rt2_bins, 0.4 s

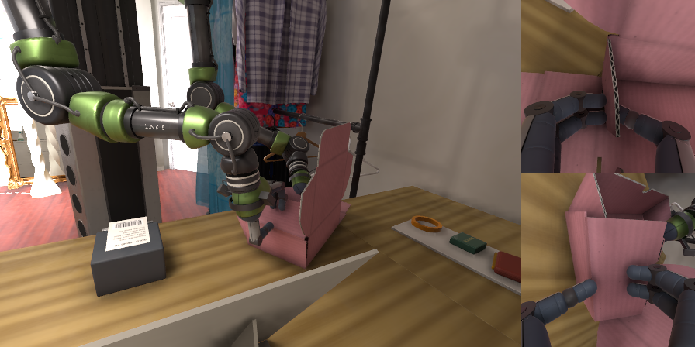R 489 63 895, 5 71 -70, -15 70 70, 33, tips 0 -21 125, 12 29 131, -12 29 131. L 512 295 817, 67 -3 -74, 3 -100 7, 0, tips 0 8 129, 12 -10 130, -12 -8 130. Base. Camera 755 -370 1174, -55 77 -32, 80 60 4

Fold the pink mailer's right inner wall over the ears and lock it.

0 132 86 136 98 126 123 134 128 126 128 128 128 128 128 128 128 129 128 127 128 128 128 255 128 128 128 128 128 129 128 128 128 128 128 128
